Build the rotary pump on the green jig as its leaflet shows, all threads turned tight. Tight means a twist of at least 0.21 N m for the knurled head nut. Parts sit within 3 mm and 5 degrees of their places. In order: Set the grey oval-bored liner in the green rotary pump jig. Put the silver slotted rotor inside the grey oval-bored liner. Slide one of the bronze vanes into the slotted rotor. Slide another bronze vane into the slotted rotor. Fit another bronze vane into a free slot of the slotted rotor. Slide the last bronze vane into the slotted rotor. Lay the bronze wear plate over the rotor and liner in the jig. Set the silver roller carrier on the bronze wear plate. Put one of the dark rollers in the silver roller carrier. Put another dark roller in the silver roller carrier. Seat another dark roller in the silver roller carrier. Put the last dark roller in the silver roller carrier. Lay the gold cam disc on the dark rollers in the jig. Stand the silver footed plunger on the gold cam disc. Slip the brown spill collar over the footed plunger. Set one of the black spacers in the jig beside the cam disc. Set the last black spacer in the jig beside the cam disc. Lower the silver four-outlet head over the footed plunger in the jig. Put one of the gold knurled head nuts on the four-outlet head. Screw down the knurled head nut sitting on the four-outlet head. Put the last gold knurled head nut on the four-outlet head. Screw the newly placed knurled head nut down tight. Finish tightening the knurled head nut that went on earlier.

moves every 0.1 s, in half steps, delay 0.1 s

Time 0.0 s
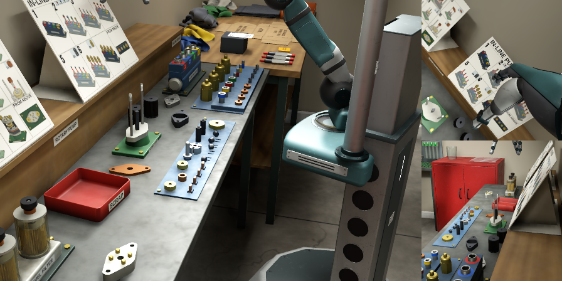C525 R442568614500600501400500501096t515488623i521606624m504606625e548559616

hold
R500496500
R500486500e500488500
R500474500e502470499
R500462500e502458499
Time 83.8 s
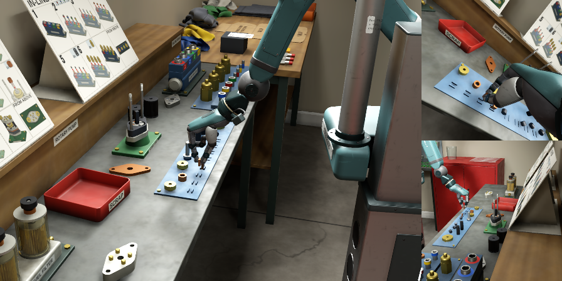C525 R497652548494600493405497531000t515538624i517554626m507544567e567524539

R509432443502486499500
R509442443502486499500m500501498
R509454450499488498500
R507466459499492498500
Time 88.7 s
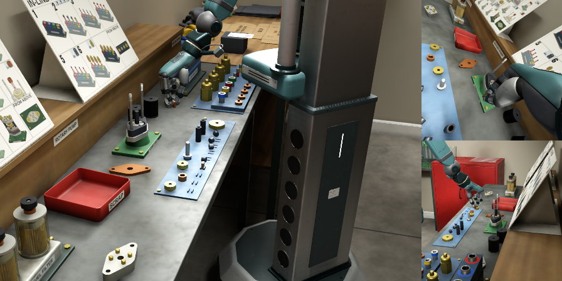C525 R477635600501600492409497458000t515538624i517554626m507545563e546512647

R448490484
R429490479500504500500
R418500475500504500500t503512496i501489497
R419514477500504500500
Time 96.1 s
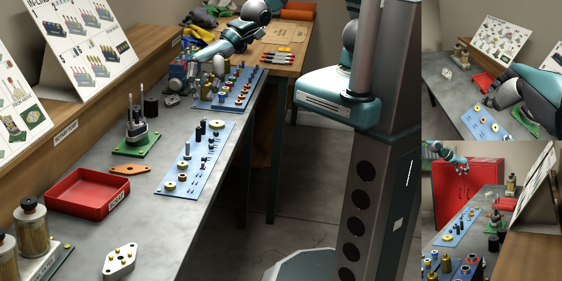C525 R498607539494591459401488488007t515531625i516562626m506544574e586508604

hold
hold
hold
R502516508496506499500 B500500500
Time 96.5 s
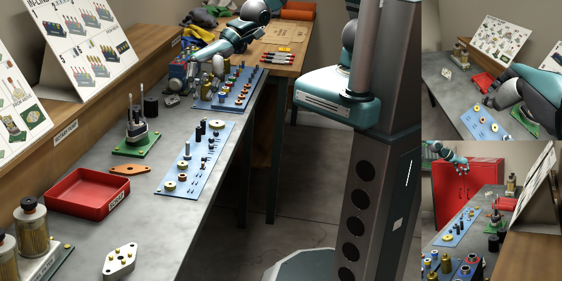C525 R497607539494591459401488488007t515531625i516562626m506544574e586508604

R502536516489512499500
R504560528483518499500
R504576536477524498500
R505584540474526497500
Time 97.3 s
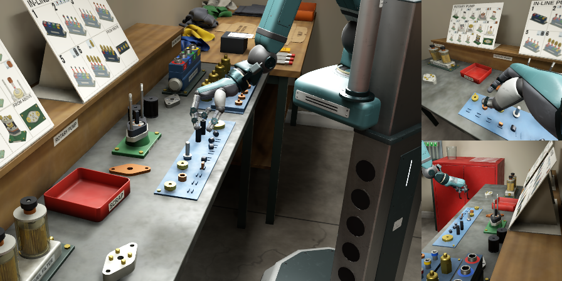C525 R499634551482576437402493520007t515531625i516562626m506544574e570516598

R506588542472524498500
R507580538473522499500
R505572534475520501500
R504556528481516499500
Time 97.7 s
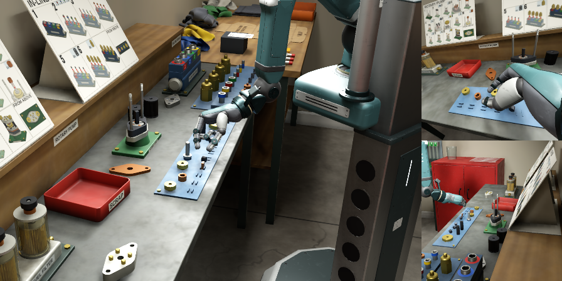C525 R500651558471562427407500537007t515531625i516562626m506544574e553531592

R502538520487510499500
R501520510494506500500
hold
R501500502
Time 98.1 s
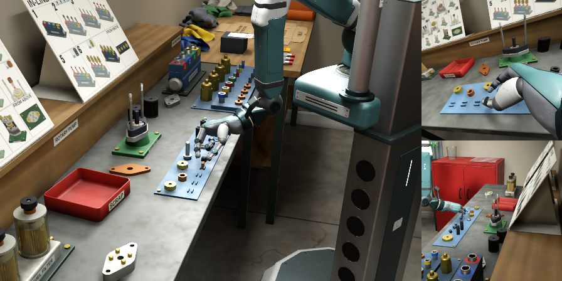C525 R500658561467556424410504543007t515531625i516562626m506544574e545541591

hold
R501500502
R500510500
R500518500
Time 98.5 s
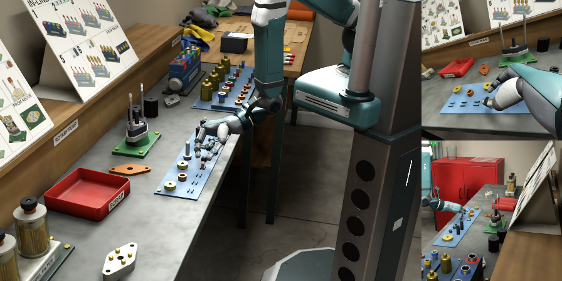C525 R500658562467557425410504543007t515531625i516562626m506544574e545541591

R500518500
R500516500
R500512500
R500510500
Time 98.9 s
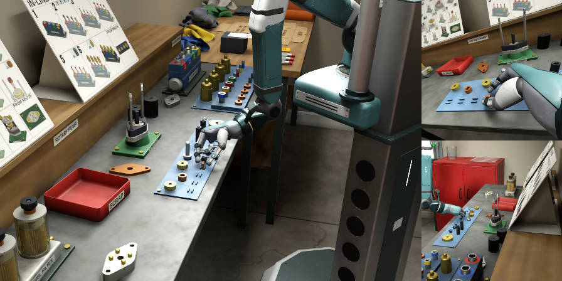C525 R500661562467557425410504543007t515531625i516562626m506544574e542545590

R500506500
hold
hold
Rt500506500i501493500
hold
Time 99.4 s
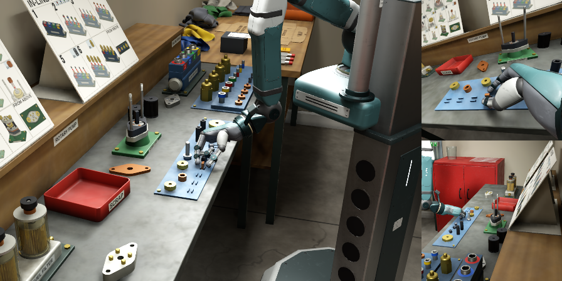C525 R500663562467557425410504543007t515531625i516562626m506544574e542546589

Rt500506500i501492500
Rt500505500i501493499
Rt500505500i500494499
Rt500504498i500494498
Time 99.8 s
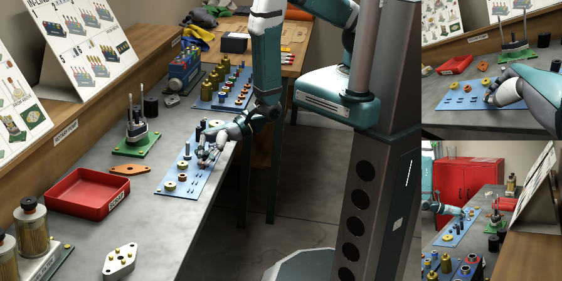C525 R500663562467557425410504543000t515537625i517555626m506544574e542546590

Rt500508497i501491497m500500497
Rt501511495i502487495
R500496500i502488496m500500497
R500492500i502489496m500500497
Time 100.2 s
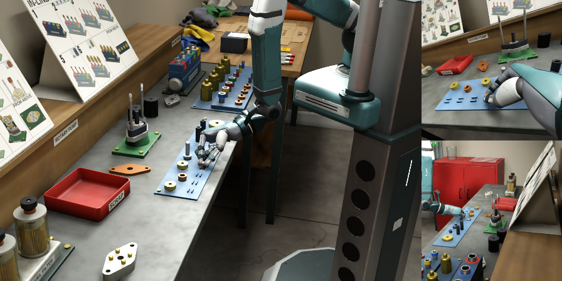C525 R500663562467557425410504543000t515537624i516553626m506544572e542546590

R501486502m500500497
R500474500m500500497
R496460499
R480442497m500500497
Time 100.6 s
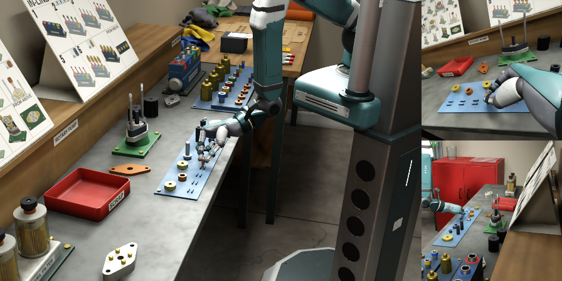C525 R499659562467557425410504543000t515537624i517553626m506544568e543543590

R462432496501502502500
R433440492501504502500m500500497
R410456490
R397474488501504502500m500501498
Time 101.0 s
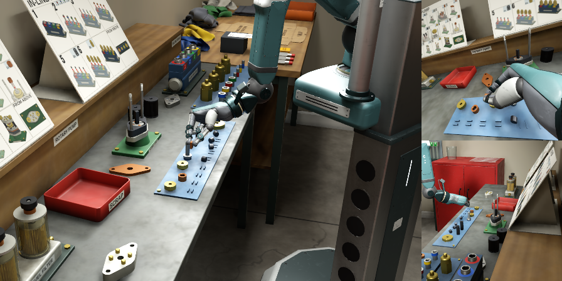C525 R489646560465556425411503545000t515537624i517553626m506544565e550533594

R397488490501504502500
R409496493500504500500
R422498495500504500500
R441498498
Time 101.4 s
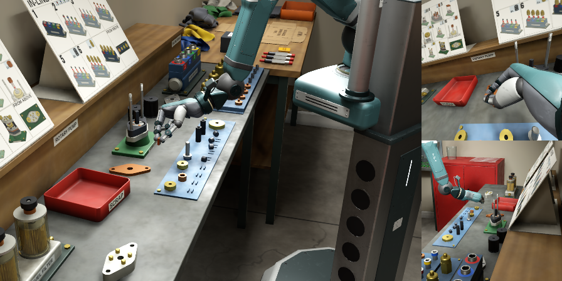C525 R469644557463557427412503547000t515537624i517553626m506545563e548534596

R459498501501502502500
R478498502
hold
hold
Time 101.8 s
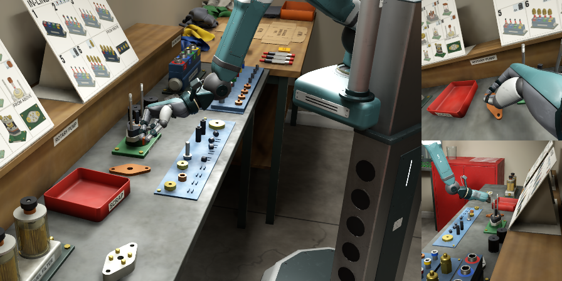C525 R461644557461556427412502548000t515537624i517553626m506545563e546537596

hold
B498500496
B492500484
B482501466
R502500501 B473501448
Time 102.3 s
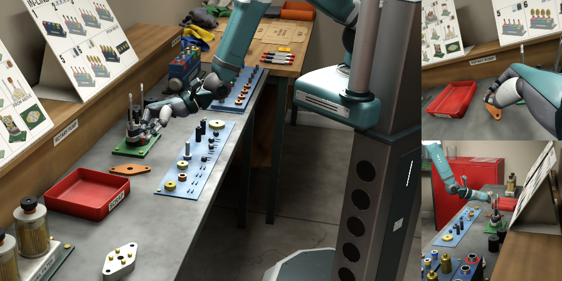C525 R461644558460556428413502549000t515537624i517553626m506545563e546537596

B467502436
R501500502 B465502430
B464503429
B466502433
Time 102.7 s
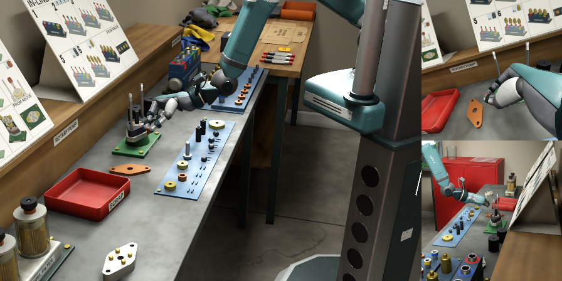C525 R463644575449557435423502563000t515537624i517553626m506545563e553537598

B471502444
B479501458
R498500501 B487501475
B494501491
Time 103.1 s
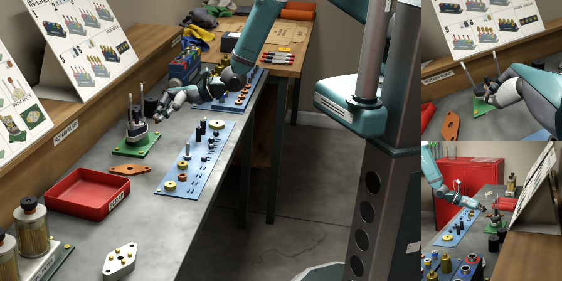C525 R467644592438557445434502575000t515537624i517553626m506545563e560537600

R499500498 B491501495
B482501489
B469501480
B459502473
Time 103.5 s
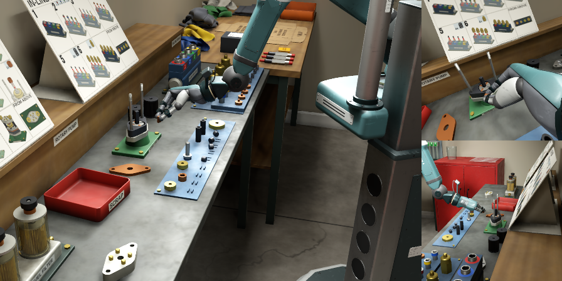C525 R469644593437556447437502577000t515537624i517553626m506545563e562538598

B450502466
R501498502 B443502462
B437503458
B433503454
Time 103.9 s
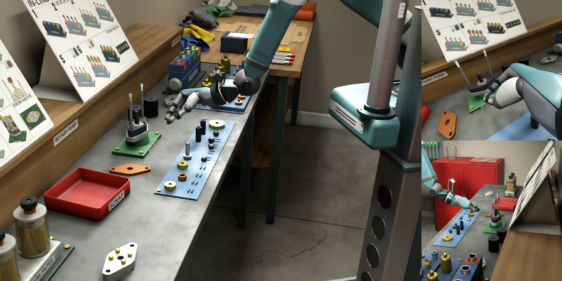C525 R477644590432556453444502583000t515537624i517553626m506545563e569537585

R501500502 B431503453
B431503454
B433503453
B436503456
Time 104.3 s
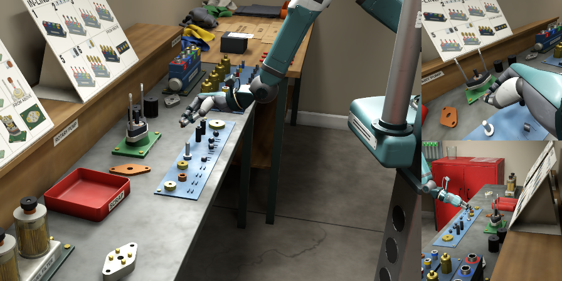C525 R487644584426556463457502590000t515537624i517553626m506545563e578537567

B441503460
Rt503511497m500500499 B447502464
B456502471
B466501477
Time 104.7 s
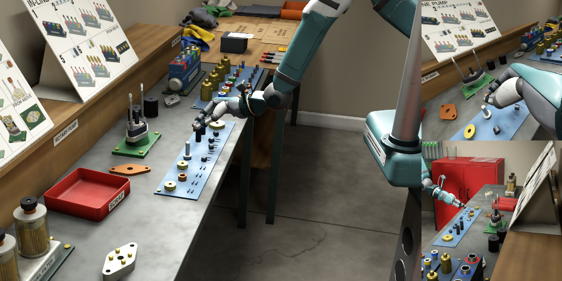C525 R495643578422556473468502595000t515537624i517553626m506545563e584537550

R500500500 B476501484
B487501492
hold
hold
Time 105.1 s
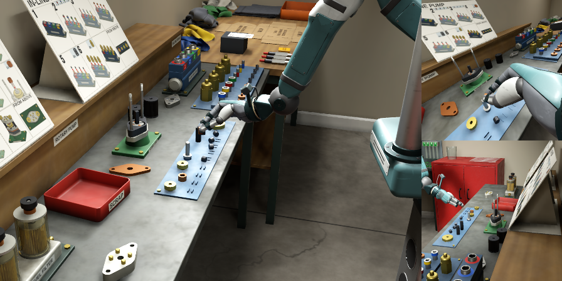C525 R498643574421556477473502596000t516537624i517553626m506545563e585537541

hold
R499500498
Rt501511496
hold
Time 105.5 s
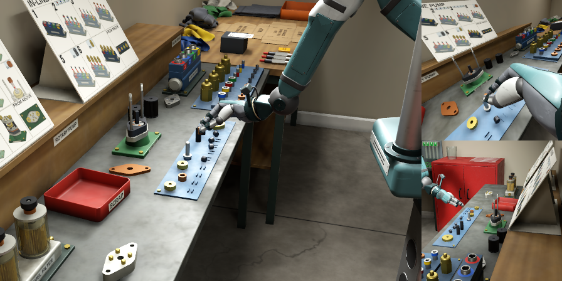C525 R498644574421556476473502596000t516537624i517553626m506545563e585537541

hold
hold
hold
R484500509 B500500500
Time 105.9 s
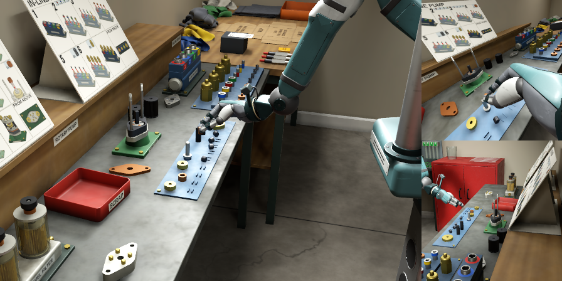C525 R498644574421556477473502596000t516537624i517553626m506545563e585537542

R466500520502500499500
R443500533503498497500
R429502541503498497500
R416500549503498497500
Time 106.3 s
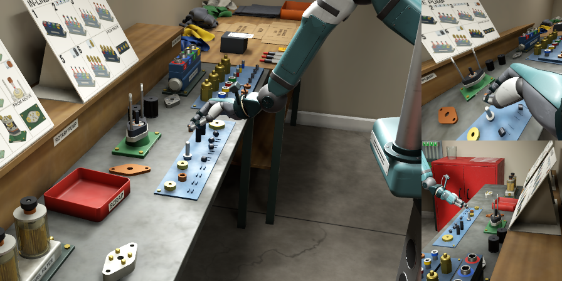C525 R489644579422558477472501596000t516537624i517553626m506545563e584541543

R410502555505498496500
R406500558506498498500
R410500557506498498500
R423500551
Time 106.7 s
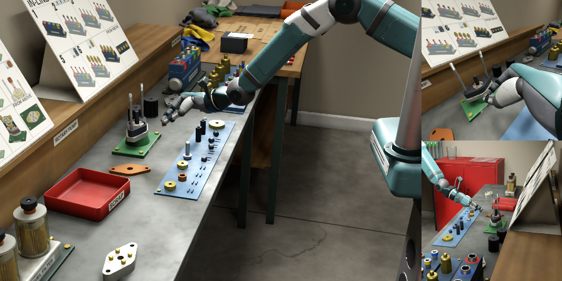C525 R470644589423560477471499596000t516537624i517553626m506545563e578552546

R435500543504500499500
R451500533504500499500t500511497
R465500524
R484500515502500499500
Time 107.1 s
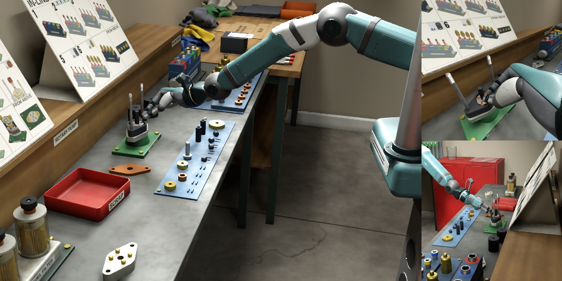C525 R457645597425562478470497595000t516537624i517553626m506545563e573566548

hold
hold
hold
R502504499495504504500
R502510501491506507500
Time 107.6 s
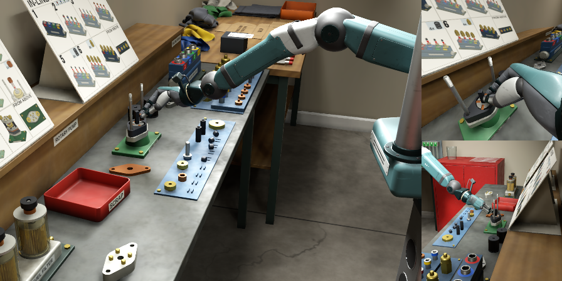C525 R456645598425562478469496595000t515537625i517553626m506545563e573569549

R502512501
hold
R500504500
R500506500
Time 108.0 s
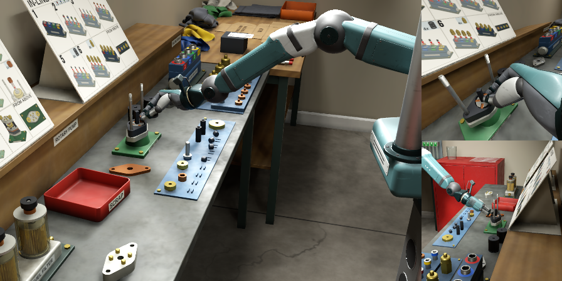C525 R456647598422559478472499596000t515537625i517553626m506545563e572570549

R502506499
R502504499
R500504500
hold
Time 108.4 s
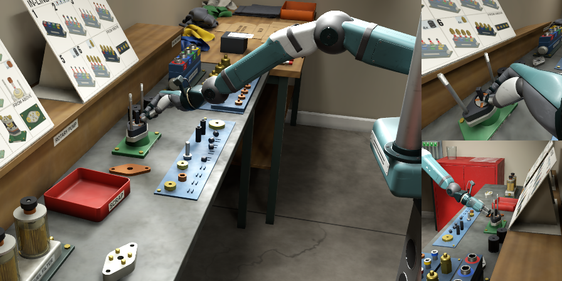C525 R456647598422559478472499596000t515537624i517553626m506545563e572571549

R500500500
hold
Rt501508497i501492497
Rt500503499i500497499
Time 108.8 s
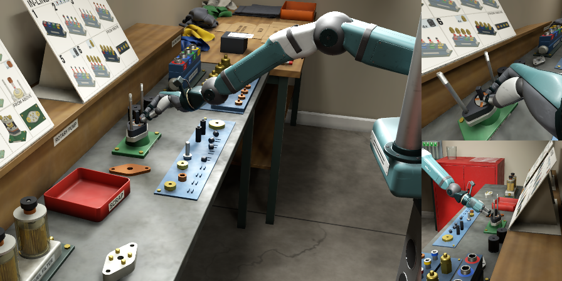C525 R456648598422559478472499596000t515537624i517553626m506545563e572571549

Rt500499500i500501500
Rt500497500i500503500
Rt500495500i500504500
hold
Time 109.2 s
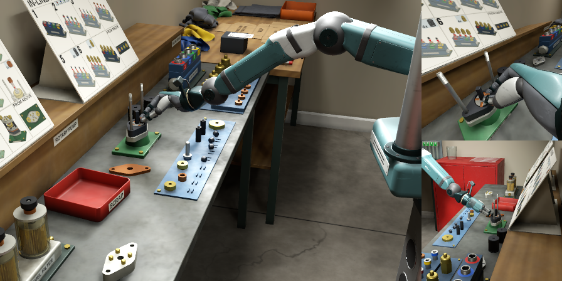C525 R456648598422559478472499596000t515535625i516555626m506545563e572571549

Rt500499500i499504500m500500502
Rt500502500m500497504
R500496500t500502500m500500505
R502482499m500498505
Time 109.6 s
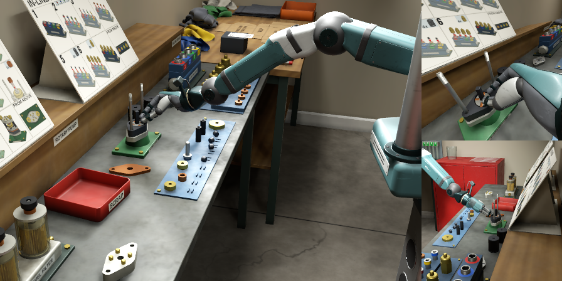C525 R456648598422559478472499596004t515533624i516559626m506544565e572571549

R502462499m500500507
R500436500i500499500
R500416500
R502410499m500501502
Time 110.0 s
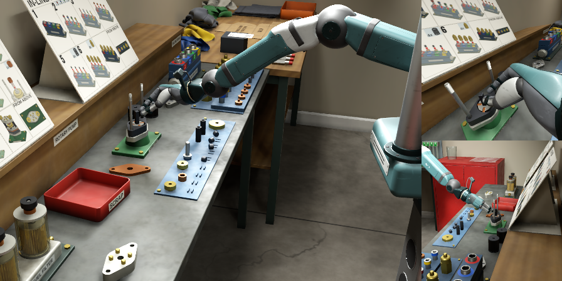C525 R456640598422559478472499596002t515534624i515560626m506543572e573566549

R502410499m500500501
R500424500
R499442498
R499470498
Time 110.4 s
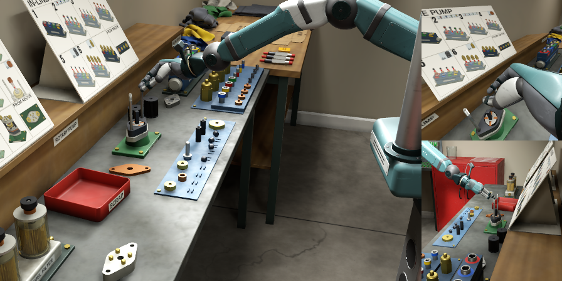C525 R456622598422559478472499596002t515534624i516559626m506543574e577554547

hold
R500500500
hold
Ri500502500
Rt514506499i499512501m500500505
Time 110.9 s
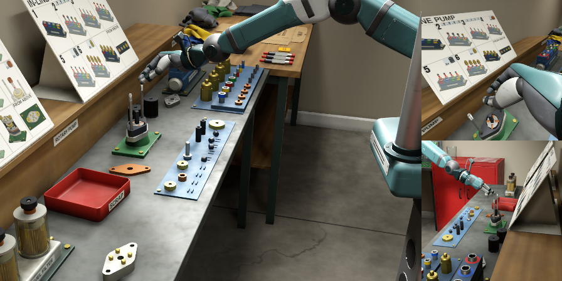C525 R456618598422559478472499596002t515534624i516559626m506543574e578552546

Rt538522491i500541498m498511532
Rt547538476i503564485m496554551
Rt534550462i511566472m495598527
Rt504551457i508538479m500596493
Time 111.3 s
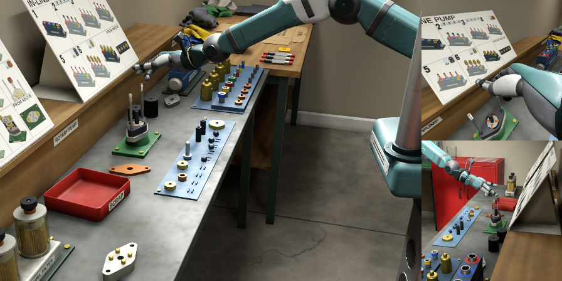C525 R456618598422559478472499596017t560561610i517612620m503574622e578552546

Rt491533471i507516488
Rt491513489i503506494m503511492
Rt499498502i499493507m501491506
Rt497486510i492463523m499457519
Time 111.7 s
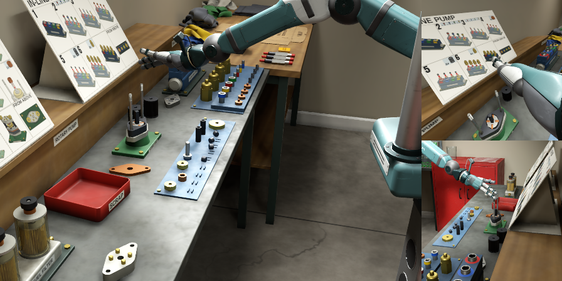C525 R456618598422559478472499596027t559601575i525640601m504648608e578552546

Rt488473513i492430526m500414500
Rt476461507i495424513m502411464
Rt469458495i499449501m503445451
Rt477470493i501474496m502483468
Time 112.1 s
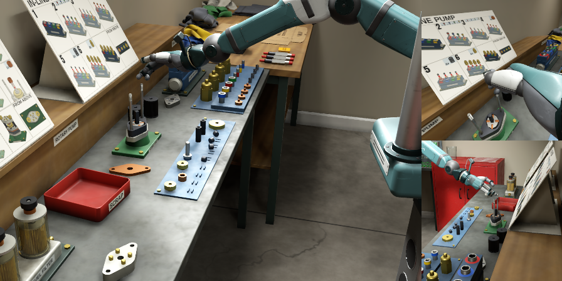C525 R456618598422559478472499596000t541569588i516565628m505550597e578552546

Rt486483495
Rt494493499i500496499m500499495
R499500498t497497499i500497499
R501510487504494493500t498498499i500498500
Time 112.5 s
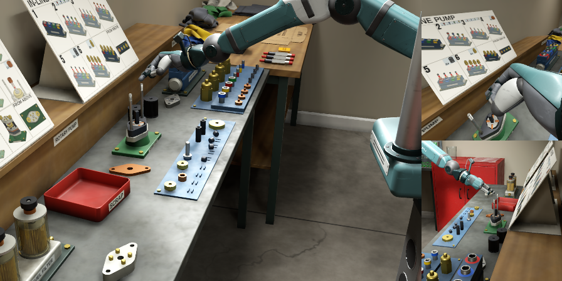C525 R456618598422559478472499596000t522545582i517549625m506544576e578552546

R502520477511488487500
R503528468515484481500
R502534464519480478500
R502536462519478478500
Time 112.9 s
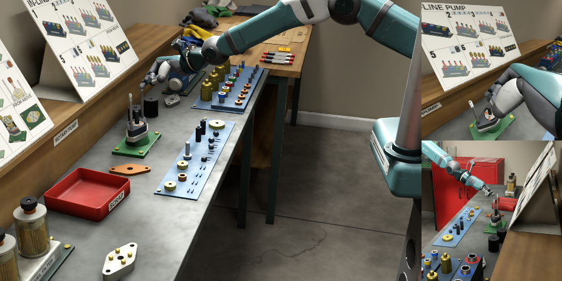C525 R457623593431569477463494593000t521544581i517546624m506544574e577552545

R501536460519478478500
R503534460519478478500
R503534460517476479500
R501534460517476479500
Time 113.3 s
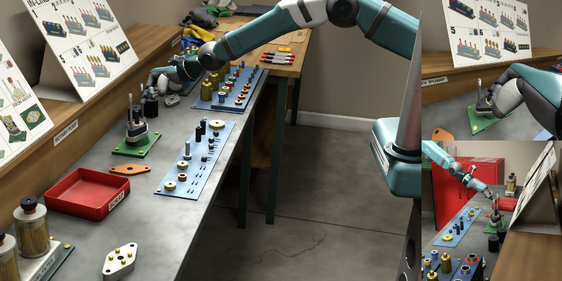C525 R458632585447582477447489584000t521544581i517546624m506544574e576554543

R501534460517476481500
R501534460517476481500
R503536460517474481500
R501536460517474481500
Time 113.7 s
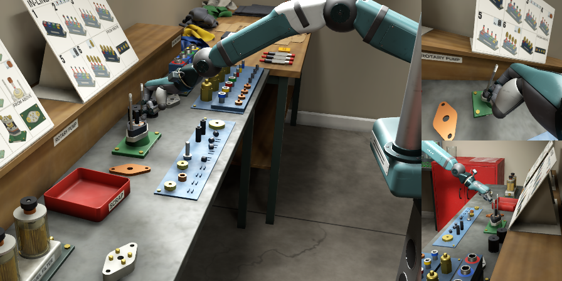C525 R459640577463591481432488572000t521544581i517546624m506544574e574556541

R501534460515474481500
R501534460515474481500
R504536462515474481500
R501536460516472483500
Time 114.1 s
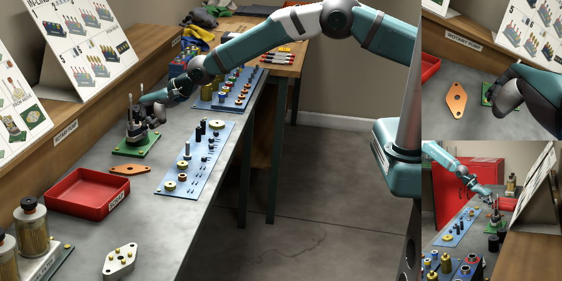C525 R460647569479597486418490556000t521544581i517546624m506544574e571559538

R501536460516472483500
R502534462514472484500
R504534462514474484500
R503530466511476487500
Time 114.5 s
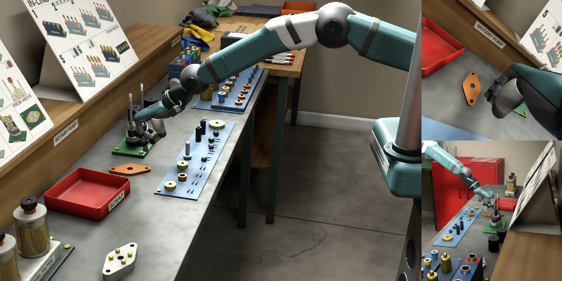C525 R461655561494600495407496537000t521544581i517546624m506544574e569563535

R501522475509482489500
R499512484505488495500
R500504494
R502500499500500500500
